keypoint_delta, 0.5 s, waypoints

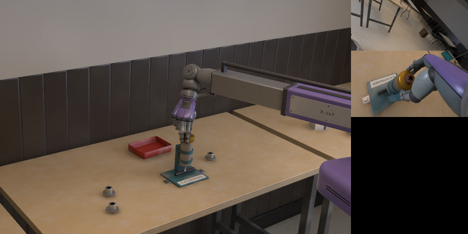R 84 819 1868, 0 100 0, -27 0 -96, 53, tips 14 12 122, 25 80 123, 6 80 123, -8 29 64, -18 31 56. Base. Camera 986, 2 37 93, 100 -5 0

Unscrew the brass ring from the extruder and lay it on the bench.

R500500501560499447441500554t501498499i499505500m500505500r499503511l500501513
